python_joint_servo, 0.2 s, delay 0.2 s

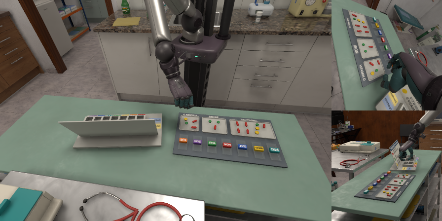R joints 29 44 47 112 -5 15 -55, 483 158 910, -2 -4 -100, 46 89 -4, 10, tips 17 29 106, 18 64 107, 6 43 74, -10 40 66, -21 40 59. Torso joints 706. Base. Camera 988 385 1414, -61 -38 -69, -50 87 -4
arm.servo_j([0.501, 0.772, 0.815, 1.958, -0.088, 0.255, -0.953])
arm.gripper.move(0.010)
arm.move_thumb(0.017, 0.029, 0.106)
arm.move_index(0.018, 0.064, 0.107)
arm.move_middle(0.006, 0.043, 0.074)
arm.move_ring(-0.010, 0.040, 0.066)
arm.move_little(-0.021, 0.040, 0.059)
torso.move(0.706)
base.move(0.000, 0.000, 0.000)

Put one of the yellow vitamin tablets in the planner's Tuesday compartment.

arm.servo_j([0.452, 0.924, 0.773, 1.934, -0.170, 0.207, -1.041])
arm.gripper.move(0.012)
arm.move_thumb(0.017, 0.028, 0.106)
arm.move_index(0.018, 0.066, 0.108)
arm.move_middle(0.007, 0.043, 0.075)
